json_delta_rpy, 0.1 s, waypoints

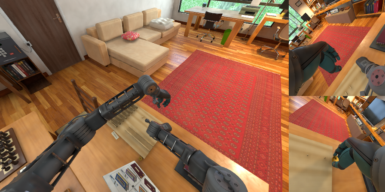R 597 19 42, 2 -1 -100, 78 -63 2, 16, tips 15 29 124, 24 62 125, 6 59 125, -10 42 56. L 646 73 280, -2 3 -100, -73 69 3, 20, tips 15 -29 125, 24 -64 126, 6 -65 125, -10 -41 66. Base. Camera 233 29 819, 62 24 -75, 36 -93 0

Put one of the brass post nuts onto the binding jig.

{"right": {"position": {"x": -2.5, "y": -8.5, "z": 16.4}, "rotation": {"roll": 0.4, "pitch": 0.5, "yaw": 0.3}, "grip": 0.02, "thumb": {"thumb_x": 1.0, "thumb_y": 13.9, "thumb_z": -3.9}, "index": {"index_x": -1.1, "index_y": -6.6, "index_z": -1.9}, "middle": {"middle_x": -0.3, "middle_y": -6.2, "middle_z": -2.8}, "ring": {"ring_x": 0.0, "ring_y": 0.3, "ring_z": -0.3}}, "left": {"position": {"x": -0.4, "y": 0.3, "z": -0.2}, "grip": 0.22, "thumb": {"thumb_x": 0.0, "thumb_y": -0.1, "thumb_z": 0.0}, "ring": {"ring_x": 0.0, "ring_y": 0.0, "ring_z": 0.1}}}
